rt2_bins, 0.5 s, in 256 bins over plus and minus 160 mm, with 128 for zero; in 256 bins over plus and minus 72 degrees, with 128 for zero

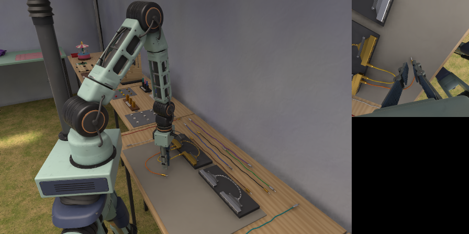R 274 203 76, 0 -1 -100, -39 -92 1, 16. Base. Camera 254 -689 791, 7 88 -47, 100 -8 -1

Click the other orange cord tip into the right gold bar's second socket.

0 124 128 120 128 128 128 225 128 128 128
